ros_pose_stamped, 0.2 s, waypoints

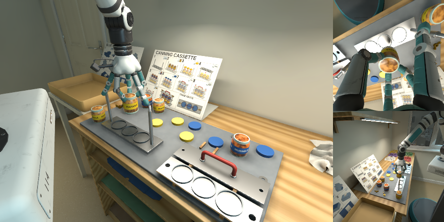R 393 337 997, 1 0 -100, 83 55 1, 46, tips 0 -30 147, 97 -32 142, 19 26 147, -19 25 147, -98 -32 141. Base. Camera 227 -247 1252, 43 76 -48, 87 -49 -1
pose: {position: {x: 0.3931, y: 0.3367, z: 0.9968}, orientation: {x: 0.473, y: 0.881, z: 0.004, w: 0.005}}
gripper: {position: 0.0458}
thumb: {thumb_x: 0.0000, thumb_y: -0.0297, thumb_z: 0.1468}
index: {index_x: 0.0970, index_y: -0.0317, index_z: 0.1418}
middle: {middle_x: 0.0187, middle_y: 0.0258, middle_z: 0.1471}
ring: {ring_x: -0.0186, ring_y: 0.0249, ring_z: 0.1472}
little: {little_x: -0.0983, little_y: -0.0319, little_z: 0.1410}
base: {forward: 0.0000, left: 0.0000, turn_left: 0.000}

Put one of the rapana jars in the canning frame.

pose: {position: {x: 0.3734, y: 0.3213, z: 0.9393}, orientation: {x: 0.544, y: 0.839, z: 0.001, w: 0.001}}
gripper: {position: 0.0307}
thumb: {thumb_x: 0.0000, thumb_y: -0.0230, thumb_z: 0.1441}
index: {index_x: 0.1014, index_y: -0.0332, index_z: 0.1381}
middle: {middle_x: 0.0157, middle_y: 0.0213, middle_z: 0.1451}
ring: {ring_x: -0.0151, ring_y: 0.0205, ring_z: 0.1451}
little: {little_x: -0.1026, little_y: -0.0336, little_z: 0.1372}
base: {forward: -0.0002, left: 0.0003, turn_left: 0.000}
